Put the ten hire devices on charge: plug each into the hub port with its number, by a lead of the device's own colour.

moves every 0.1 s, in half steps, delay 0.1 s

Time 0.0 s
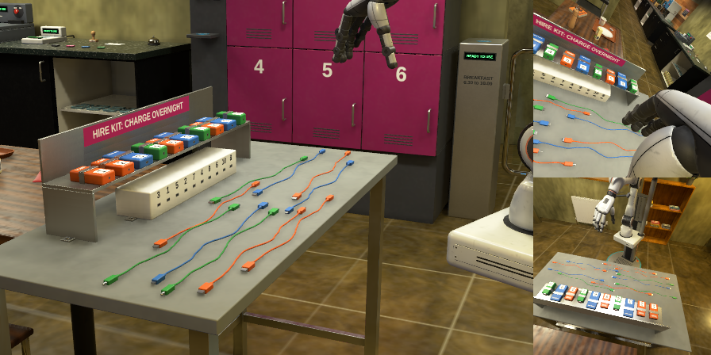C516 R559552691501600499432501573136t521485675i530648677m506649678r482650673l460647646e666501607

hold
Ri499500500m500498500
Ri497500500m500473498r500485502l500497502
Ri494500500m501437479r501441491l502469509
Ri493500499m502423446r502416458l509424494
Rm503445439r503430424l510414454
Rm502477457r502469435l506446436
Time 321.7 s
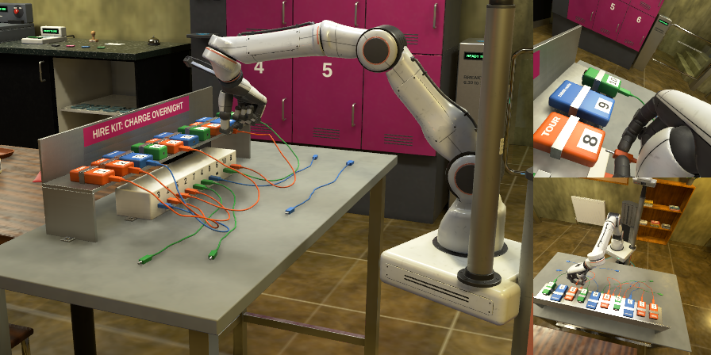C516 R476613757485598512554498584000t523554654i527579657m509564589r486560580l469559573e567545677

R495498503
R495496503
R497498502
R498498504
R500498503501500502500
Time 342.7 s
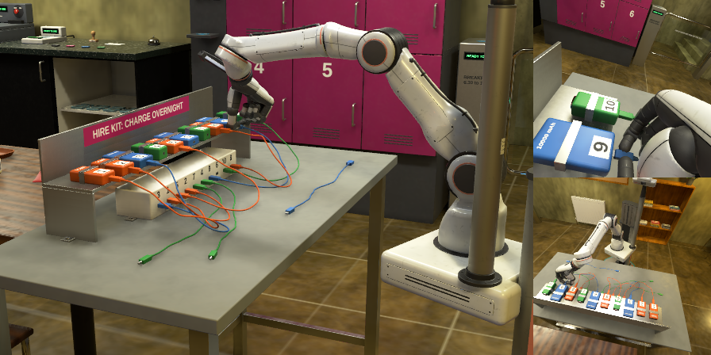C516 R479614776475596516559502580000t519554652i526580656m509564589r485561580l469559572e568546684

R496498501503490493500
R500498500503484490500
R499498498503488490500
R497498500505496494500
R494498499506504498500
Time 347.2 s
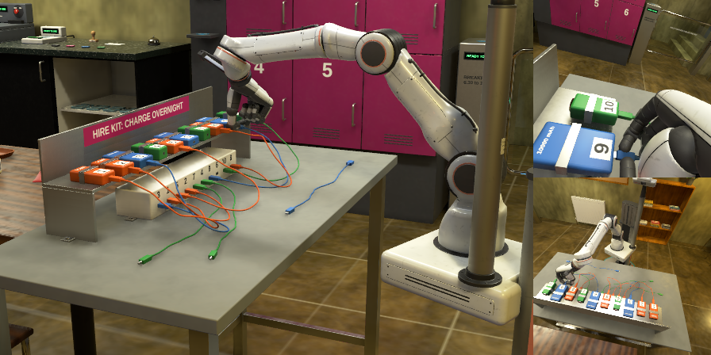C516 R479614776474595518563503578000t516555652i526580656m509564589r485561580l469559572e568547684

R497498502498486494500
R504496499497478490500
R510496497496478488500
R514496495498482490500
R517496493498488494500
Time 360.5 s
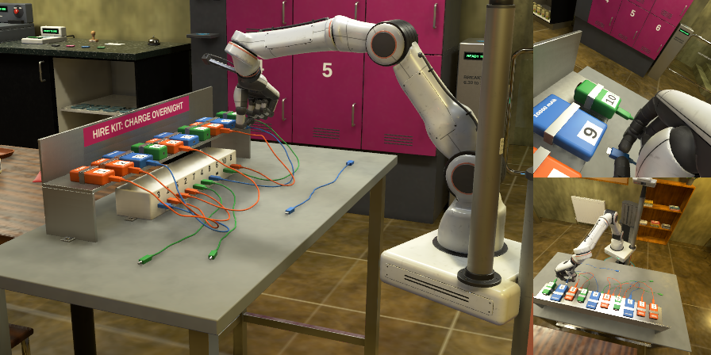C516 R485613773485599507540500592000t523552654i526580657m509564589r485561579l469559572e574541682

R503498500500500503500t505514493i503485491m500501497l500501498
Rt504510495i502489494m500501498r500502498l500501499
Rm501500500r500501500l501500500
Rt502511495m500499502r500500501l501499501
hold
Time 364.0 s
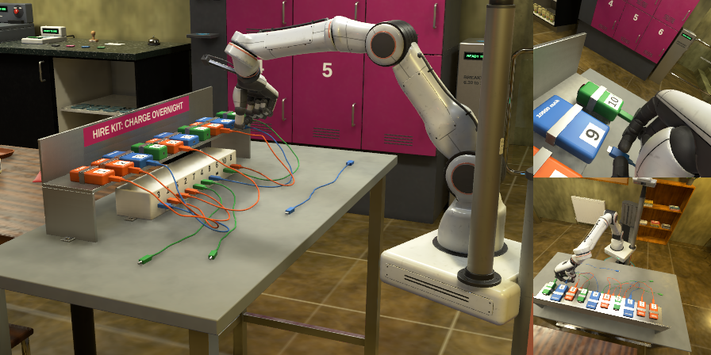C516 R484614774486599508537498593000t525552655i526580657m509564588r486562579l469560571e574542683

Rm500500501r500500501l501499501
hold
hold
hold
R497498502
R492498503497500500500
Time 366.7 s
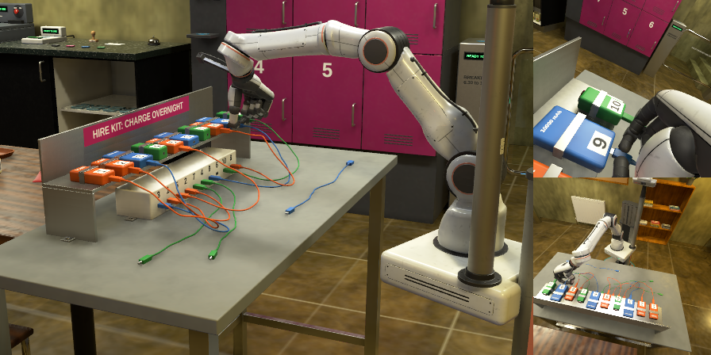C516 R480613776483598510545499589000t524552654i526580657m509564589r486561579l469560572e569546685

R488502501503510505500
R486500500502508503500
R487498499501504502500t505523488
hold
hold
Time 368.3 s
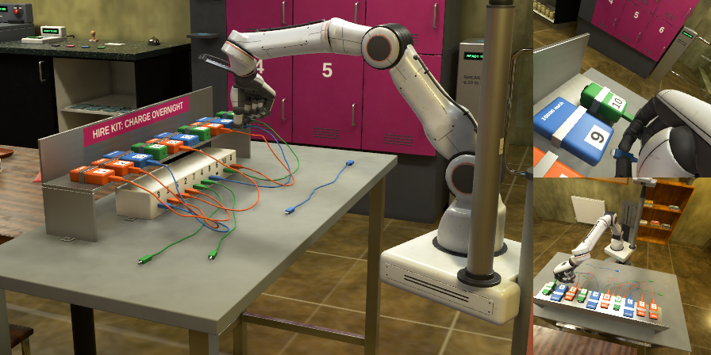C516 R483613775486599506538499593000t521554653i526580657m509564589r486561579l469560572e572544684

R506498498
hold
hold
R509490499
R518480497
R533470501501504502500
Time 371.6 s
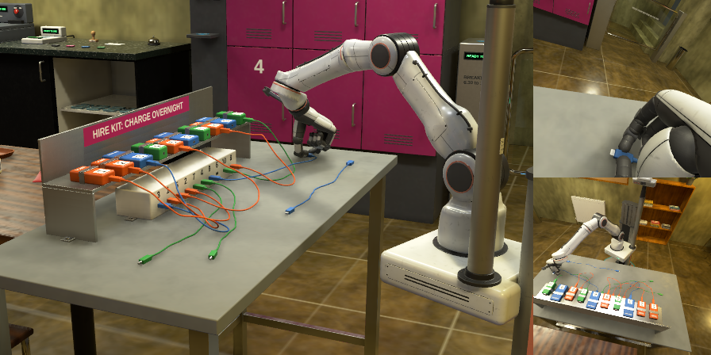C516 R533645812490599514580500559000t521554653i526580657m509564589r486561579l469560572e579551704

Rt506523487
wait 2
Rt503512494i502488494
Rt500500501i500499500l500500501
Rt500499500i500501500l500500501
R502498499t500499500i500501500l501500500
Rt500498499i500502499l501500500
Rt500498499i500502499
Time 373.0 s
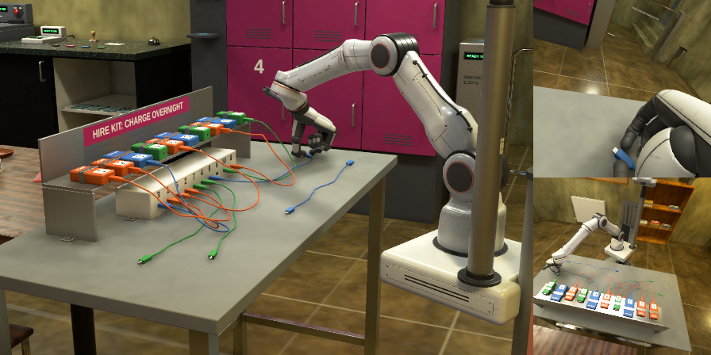C516 R533645812490599514580500559007t524546654i525587656m509561598r486559585l469557577e579551704

Rm500500503r500500503l501500502
Rm500500503r500500503l500500502
Rl500500502
Rr500499502l500500502
hold
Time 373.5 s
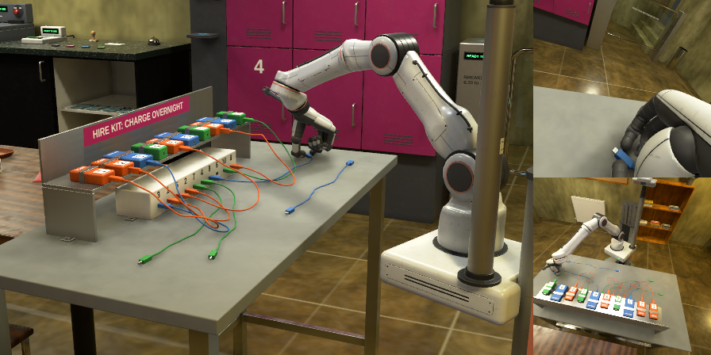C516 R533645812490599514580500559007t525546654i525588656m509561605r486558593l469556582e579551704

Rl501499502
R502490499
R503478498
R507464490
R515454480
R520458473
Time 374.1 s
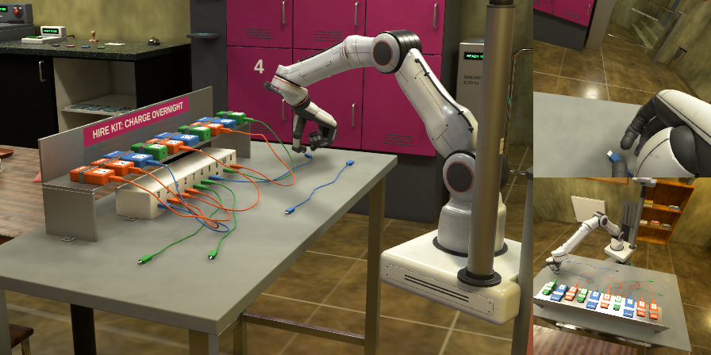C516 R534639811490598514580500559007t525546654i525588656m509561605r486557594l470555584e580549702

R520476473
R515492480
R507498490
hold
R502498499
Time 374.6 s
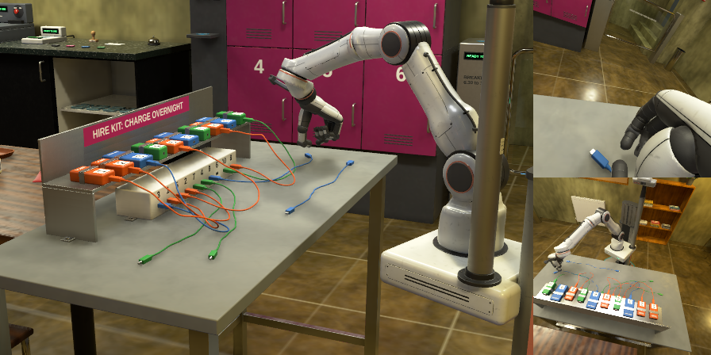C516 R537635806490598514580500560007t525546654i525588656m509561605r486557594l470555584e584543697

hold
R498500501500504500500
R495504506500514500500
R488510514500526500500
R481518518500538500500
R484528516500534500500
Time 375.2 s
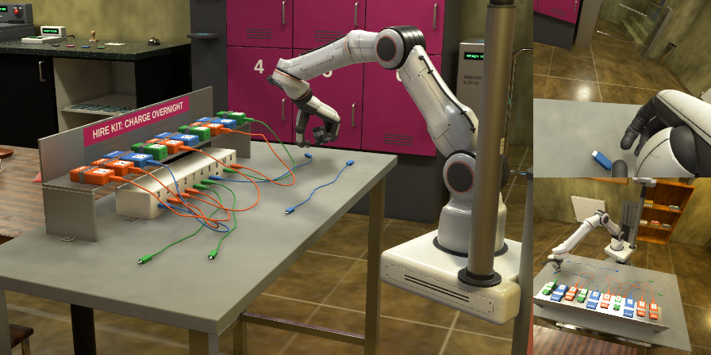C516 R536636808492598515586500551007t525546654i525588656m509561605r486557594l470555584e580547701

R491536509500518500500
R498534501500506500500
R500524497
R502514499
hold
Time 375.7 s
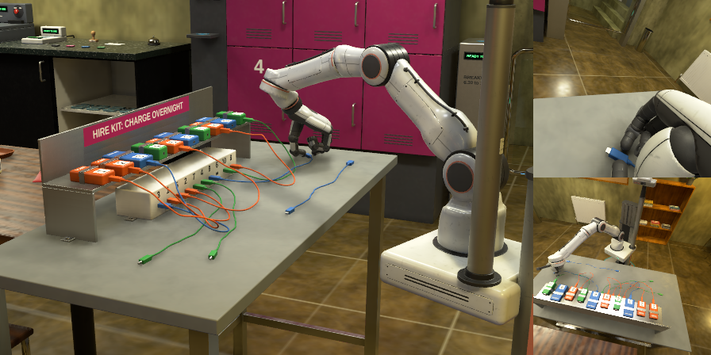C516 R533644810495599516593499536007t525546654i525588656m509561605r486557594l470555584e574557707

hold
hold
R502500499
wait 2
Rt500504500i501495500
hold
Rt500504500
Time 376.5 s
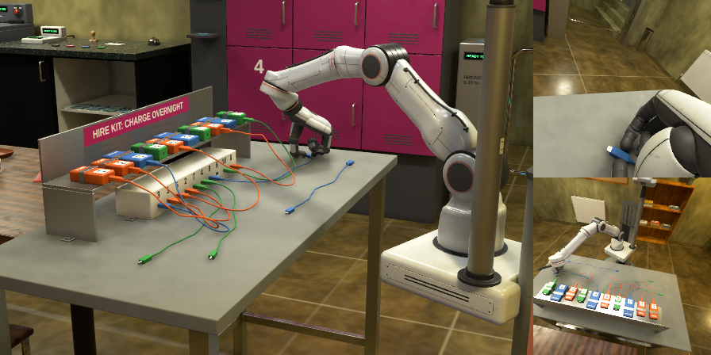C516 R534645810494599516593499536004t525548654i526585657m509561605r486557594l470555584e574557707

R500500500t500503500i500495500
hold
Rt500502499i500497498
Rt501511494i502488493m500500496r500501497l500501497
Rt503520488i504480487m500499495r500500496l501501496
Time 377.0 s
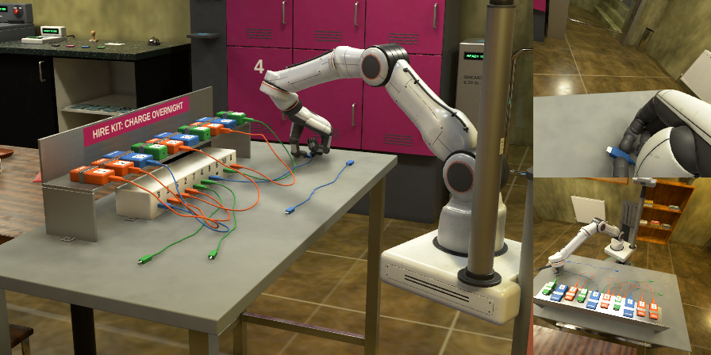C516 R533645810495599516593499536000t525551654i526581656m509561605r486557594l470555584e574558707

Rt503523487i505478486r500500496
Rt503524488i504477486m500500495r500500496l501501496
Rt503520490i503480488m500500495r500500496
Rt503516492i503483491r500501496l500501497
Rt502512495i502487494m500500496r500501496l500501497
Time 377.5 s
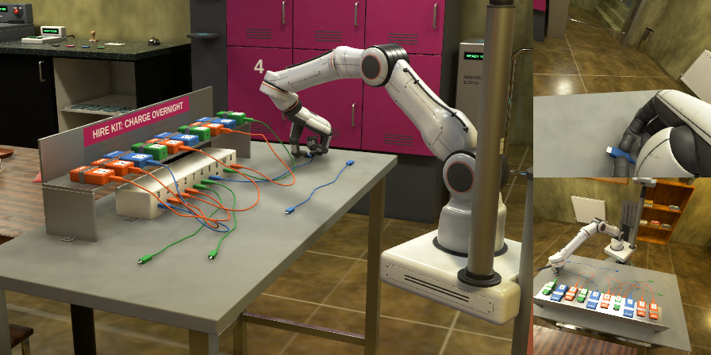C516 R533645810495599516593499536000t524552654i526581656m509561597r486557588l470557578e574558708

Rt502510496i502489495m500500496r500501496l500501497
R502498499m500500496r500501496l500501497
R502490499t502511495i502489494m500501496r499501496l500501497
R502476499l500501497
R502452499m500502498r499502498
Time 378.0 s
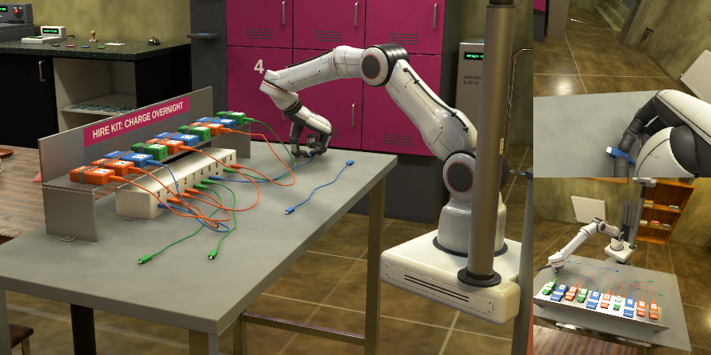C516 R533645810495599516593499536000t525552654i526580656m509561591r486559582l469559574e574558707

R502434499m500502499
R502410499
R500396497r500502499
R487390482500492500500t502514493i502486492
R469394463500480500500t503517492i503483490
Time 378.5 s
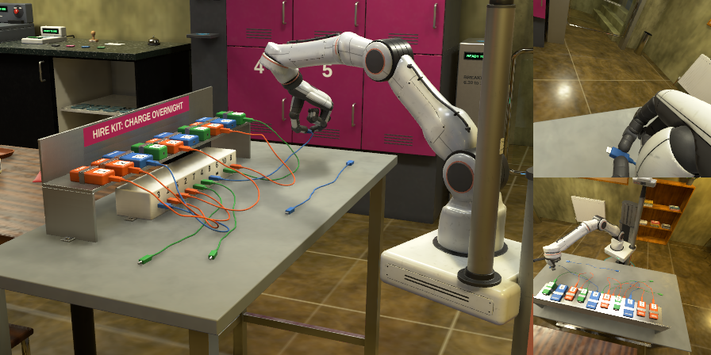C516 R533625810494599516593500536000t525552654i527580656m509564589r486560579l469560572e576554705

R450414440500468500500t503519490i503481488
R437440425500458500500t503521489i502479487
R426464413500454500500t503524487i499477485
R422478411500452500500
R421486412500450500500
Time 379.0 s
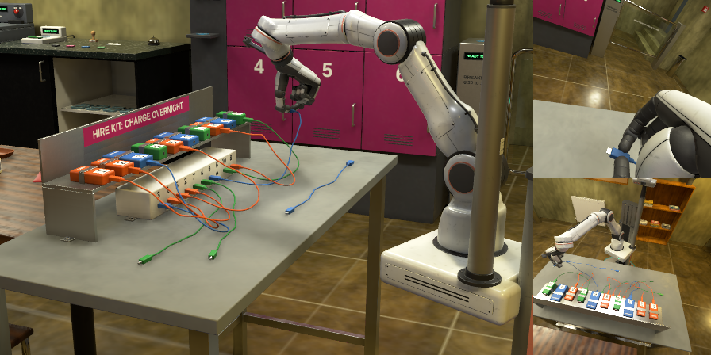C516 R516605791489599513575499566000t524552654i526581657m509564589r486561579l469560572e580542691

R419492413500450503500t505524486
R416504422500454503500
R416518437500460503500
R426532469498474501500
R442542502
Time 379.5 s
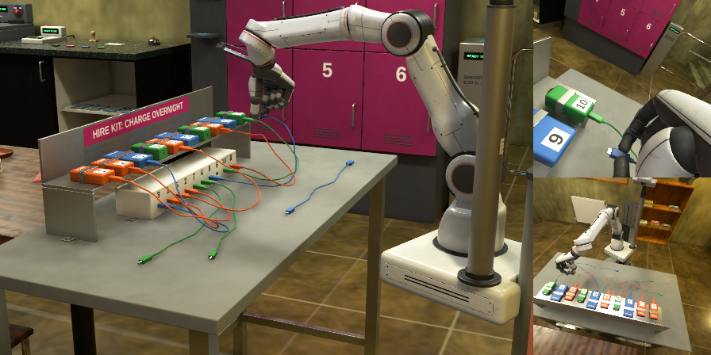C516 R493607771485599508541499591000t524552654i526581657m509564589r486561579l469560572e582535679

R461536518500498503500
R473522517
R487506509
Rt505521488i504479486m500501499
Rt504517491i503482489
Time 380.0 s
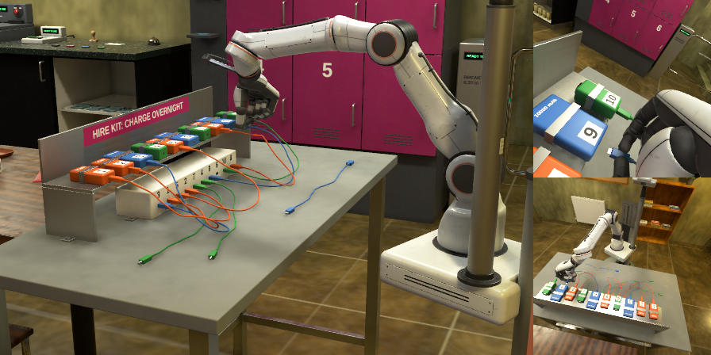C516 R484614773485599507539500592000t524552654i526581657m509564589r486561579l469560572e574541682

Rt503512494i502486492m500501498r500501498l500501499
Rt502509495i498489493m500500499r500501499
Rt502510495i494489493l501500500
Ri500489494m500499501r499500501l501499501
R503498500
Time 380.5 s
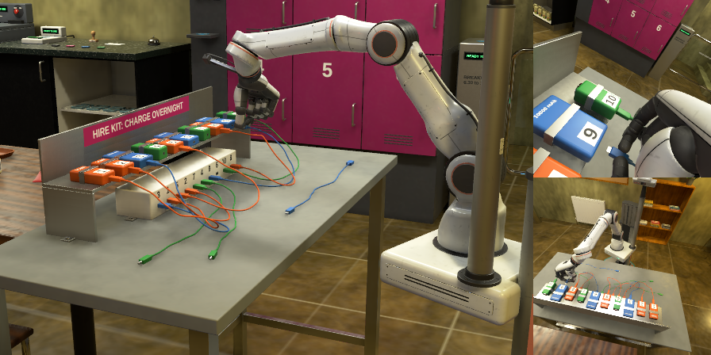C516 R485613774484599507539500592000t525551654i526580656m509565587r486562578l469560571e574541682

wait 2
R503498500
hold
R498498504500498500500
R491498509500496497500
R489498508500496497500
R492500506500498497500
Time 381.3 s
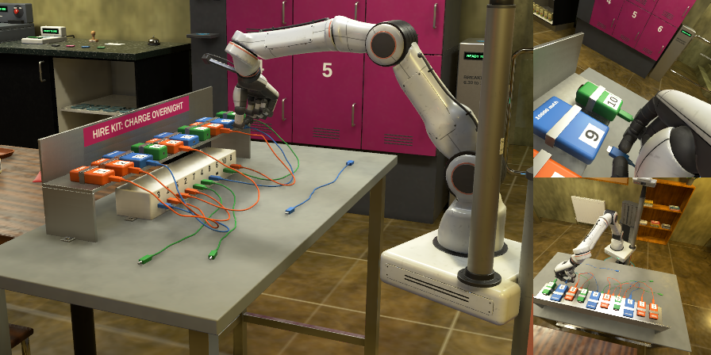C516 R484613775485599507538499593000t526551654i526580656m509564588r485562579l469560572e573542683

R495498503
R497498502501502502500
R496498501501506504500
R494498502502508506500t502512495m500500501
R494498502502506503500t503515493i503487492
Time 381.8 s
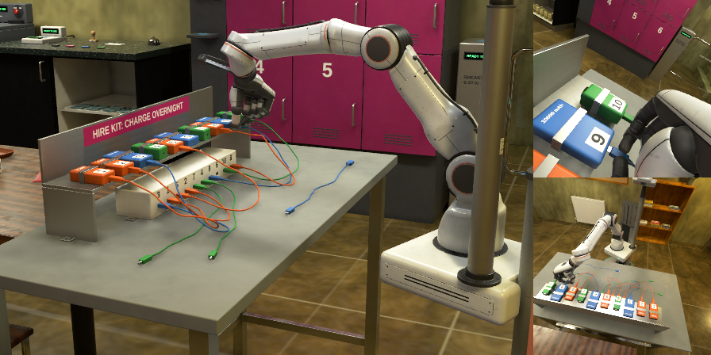C516 R482614776485599507539499592000t525551654i526580656m509564588r485562579l469560572e571544684

Rt504518491i504484490
Rt504520490i504481489
Rt505522489i502479487
Rt506523487i500477484
hold
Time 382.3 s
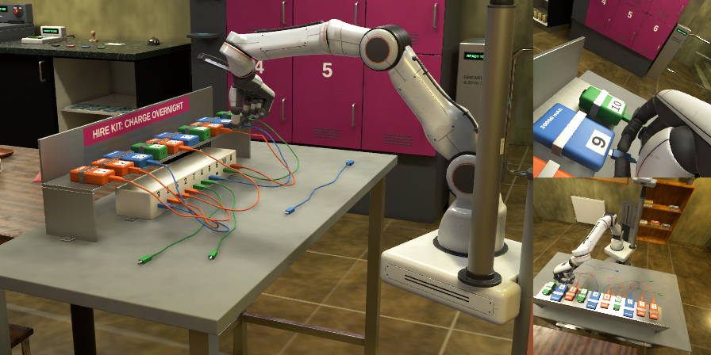C516 R481613776484598509542498591000t522552654i526580657m509564589r485562579l469560572e570545684

Ri505477484
R503496498
R514496492499494498500
R523496491498490497500
R518496495498492497500
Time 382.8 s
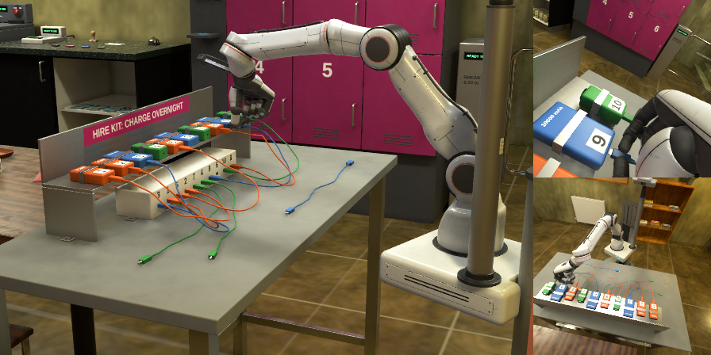C516 R482614775485598508540499592000t524552654i526580657m509564589r485562579l469560572e571544684

hold
hold
hold
hold
hold
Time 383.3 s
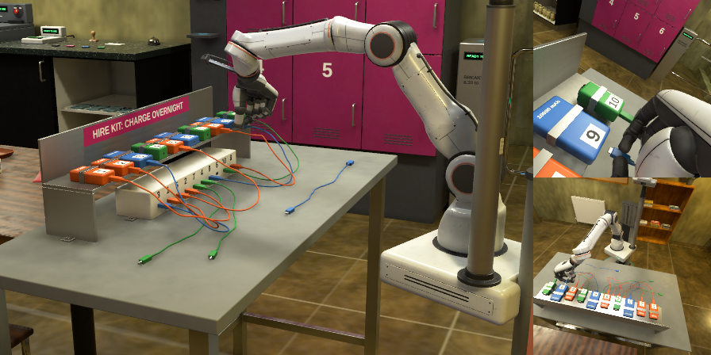C516 R484613775486599507537499593000t526552654i526580656m509564589r485562579l469560572e573542683

hold
hold
hold
hold
R497496500501504502500
R491496501501506504500
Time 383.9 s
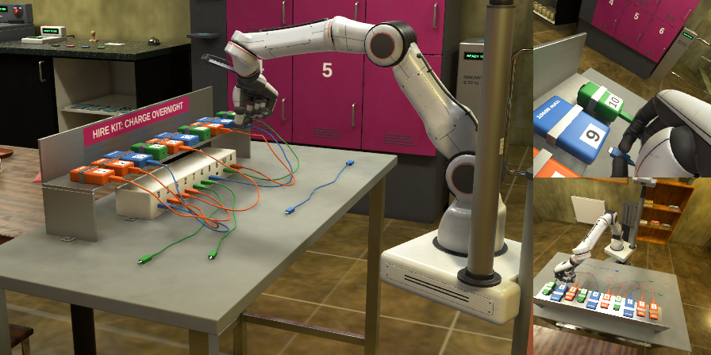C516 R484613775486599507537499593000t526552654i526580656m509564589r485562579l469560572e573542683

R490496503
R493496505
R495498503
R495498503501502502500
R496498501502506503500
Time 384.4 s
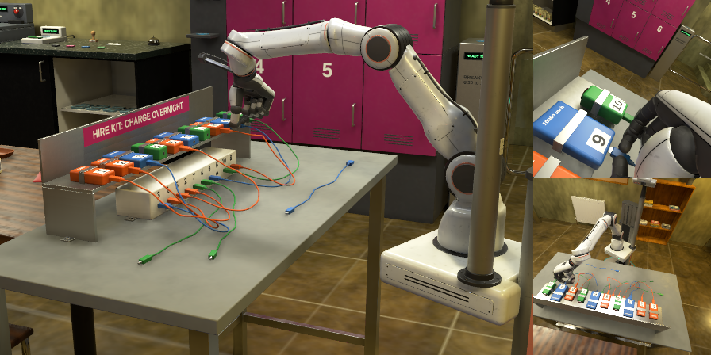C516 R481613776484598507539499592000t526552654i526580656m509564589r485562579l469560572e571544684

R494498502502510506500
hold
hold
R496498501
hold
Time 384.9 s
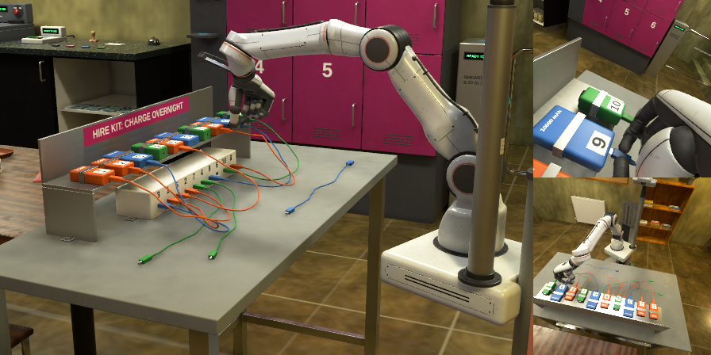C516 R481613776482598509544500590000t524552654i526580656m509564589r485562579l469560572e570545684

hold
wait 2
R509498496499494496500
R519498492498488494500
R519498492t505523487i505479486
hold
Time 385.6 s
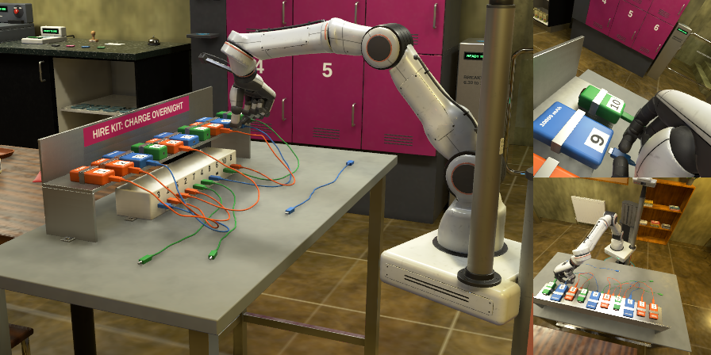C516 R482613775484598508540499592000t525552654i526580656m509564589r485562579l469560572e572543684

Rt504525486i505477485
R503498500
hold
hold
R500498503501498502500
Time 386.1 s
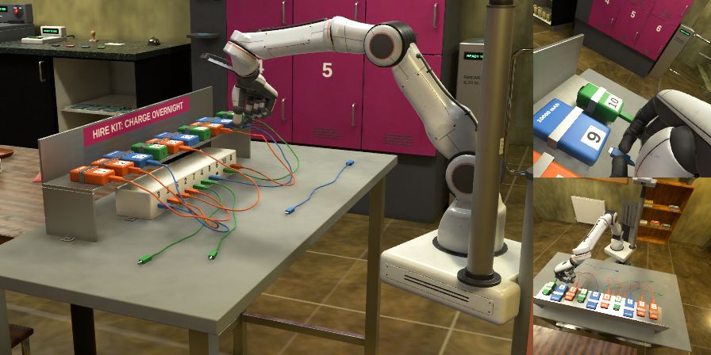C516 R483613775484598507539499592000t527552655i526580656m509564589r485562579l469560572e573542683

R496500505502496503500
R495500503
R495500503
R495498503
R495498503501502502500
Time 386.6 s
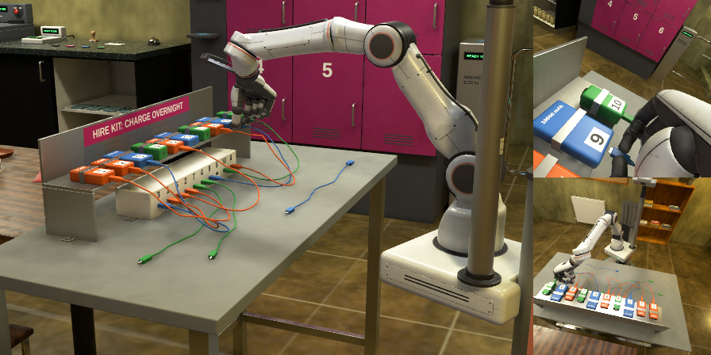C516 R482614776483598508538499593000t527552655i526580656m509564589r485562579l469560572e573543684

R496496501502506503500
R493498500503510505500
hold
hold
hold
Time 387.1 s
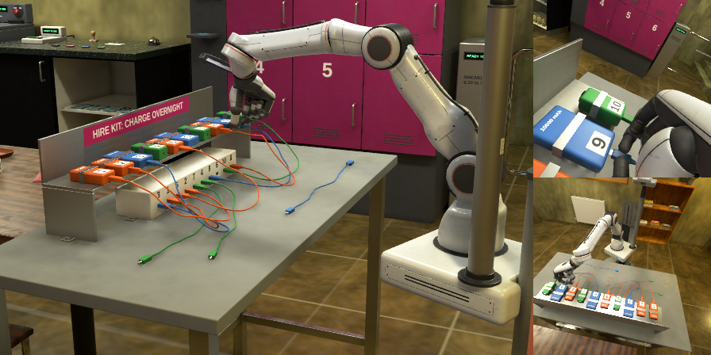C516 R481614776481598511543498590000t524552654i526580657m509564589r485562579l469560572e571544684

hold
hold
R493498500500504503500
R490498500501508504500
R488500501502510506500
R487500499503510505500
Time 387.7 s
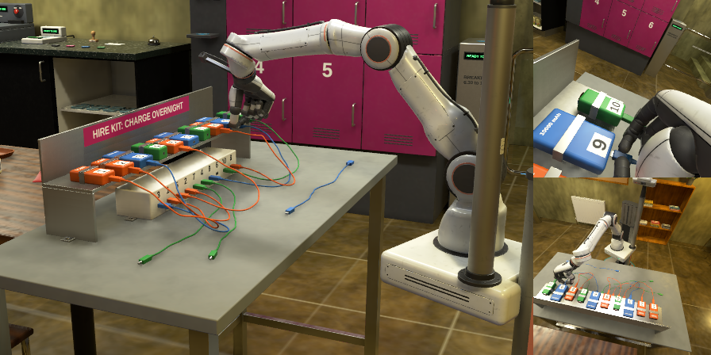C516 R480613776479597512547499589000t523552654i526580657m509564589r485562579l469560572e571544684

R490500500502510503500
R494498499502508503500
R498496501502506503500
hold
hold
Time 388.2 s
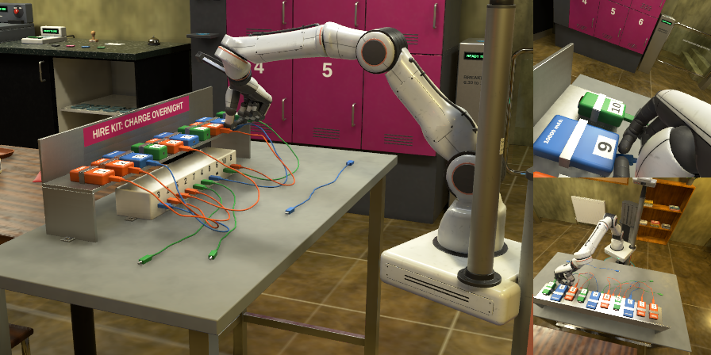C516 R478614777477596516553499585000t523552655i526580657m509564589r485562579l469560572e568546684

R500498500
hold
hold
R507498500497488495500
R515496497496478491500
R519496496495476489500t506523486i504479486
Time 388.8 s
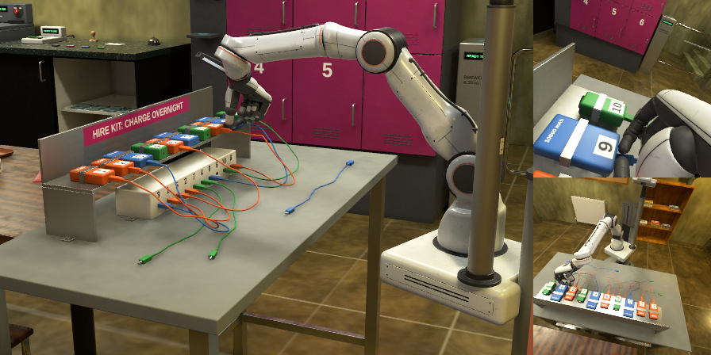C516 R478614777478597514550499586000t524552655i526580657m509564589r485562579l469560572e569546684

R521496495496482491500
R519496496499490496500t505525485i504477485
R518498495t504527485i504475485
R513498494
Rt504525486i504477486
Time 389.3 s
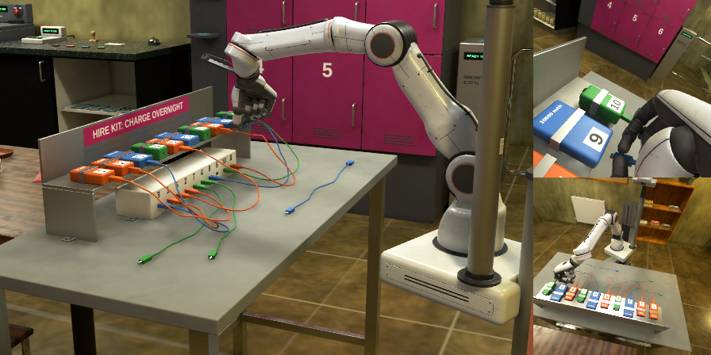C516 R483613775483598509538498593000t526552655i527580657m509564589r485562579l469560572e574542683

Rt503521488i503480488m500501498r500500498l500501499
Rt503517491i503484491m500501497r500501497l500501498
Rt502513493i502488493m500501498r500501498l500501499
Rt502513493i501488493l501500501
Rm500499501r500500501l501499501
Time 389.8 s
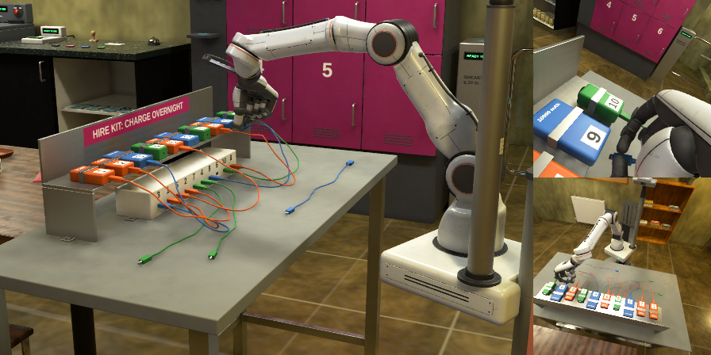C516 R483614775483598509538498592000t526552655i529579658m509565587r485562577l468561570e574541683

hold
hold
hold
R509488499
R518480497497502500500
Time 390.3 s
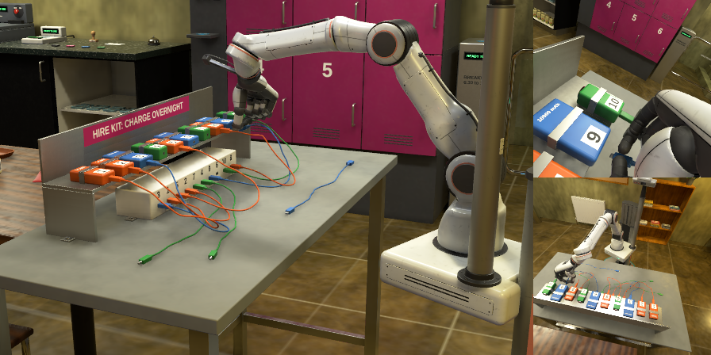C516 R483614775483598509538498592000t526552655i526579657m509564587r486562578l468560571e574541683

R532472497497506500500
R546470499497510500500
R565468505499518498500
R580472512499526498500t501515492i502487492m500500501r500499501l501500501
R588482521499534498500t501517491i503485491
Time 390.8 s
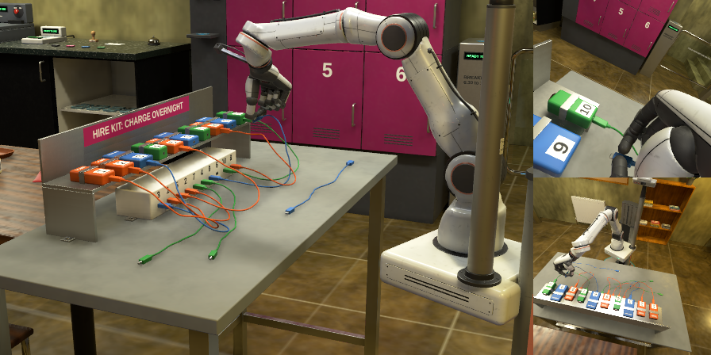C516 R493607775484598509545499589000t526552655i526579657m509564587r486562578l468560571e580537681

R593488527499538498500t502520489i504482489
R596496532499542498500t502522487i504480487m500500501
R596500535499544498500t503525485i505478485
R593506537498544497500t503527484i506476484
R591512539498544497500i505475483
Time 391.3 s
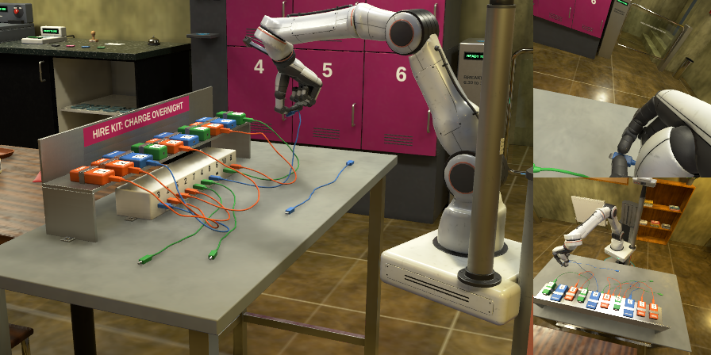C516 R520604784488598514576500565000t527552655i526580657m509564589r486561579l469560572e585535683

R591520539499544498500
R591526539500544497500
R586538535500542497500
R576556532499536498500
R555574522499526498500
